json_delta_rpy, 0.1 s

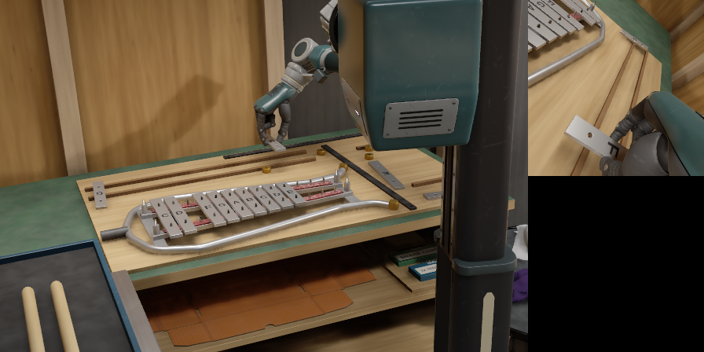R 167 -682 79, 5 2 -100, 97 26 6, 10, tips 15 29 124, 15 64 126, 7 44 63, -10 41 57, -22 41 52. Base. Camera 330 1115 692, -7 -93 -37, -99 10 -5

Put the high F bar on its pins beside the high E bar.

{"arm": {"position": {"x": -4.3, "y": 21.5, "z": 1.0}, "rotation": {"roll": 0.1, "pitch": -0.6, "yaw": -0.4}, "grip": 0.00, "middle": {"middle_x": 0.1, "middle_y": 1.0, "middle_z": -0.6}, "little": {"little_x": -0.4, "little_y": 1.0, "little_z": -0.8}}}
